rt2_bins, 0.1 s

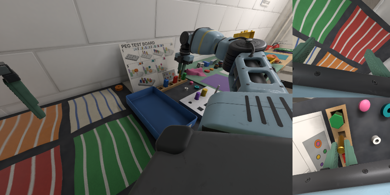R 392 -754 82, 1 -1 -100, -95 32 -1, 15. L 432 -2 239, 0 0 -100, 0 100 0, 110. Base. Head -54 37. Camera 199 -71 368, 46 -65 -60, -81 -58 0

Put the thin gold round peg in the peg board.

0 126 131 136 128 128 128 255 128 128 128 128 128 128 0 128 128 128 128 128
